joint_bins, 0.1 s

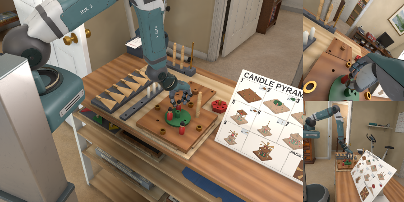R joints 38 58 115 -31 1, 472 -298 91, 3 -1 -100, 78 -63 3, 28, tips 15 25 124, 24 68 126, 6 68 125. Torso joints 810. Base. Camera -418 -545 843, 72 30 -63, 38 -92 -1

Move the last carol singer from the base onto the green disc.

128 125 130 129 128 74 128 128 128 128 128 128 128 128 128 128 128 128 128
